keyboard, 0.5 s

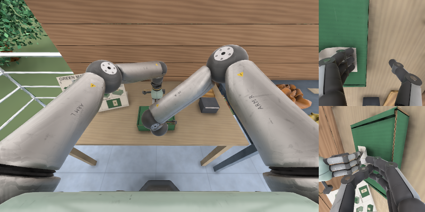R -4 563 392, -1 72 70, 2 70 -72, 0, tips 0 -5 144, 23 -5 143, 0 7 147, -23 -2 143. L -16 580 538, 0 100 6, -1 -6 100, 85, tips 0 52 145, 23 -51 146, 0 -51 146, -23 -51 146. Base. Head 0 49. Camera 1461, 0 75 66, 100 0 0

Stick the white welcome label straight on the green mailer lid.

R> thumb 0 -8 3 index 0 2 0 middle 0 19 9 ring 0 2 0
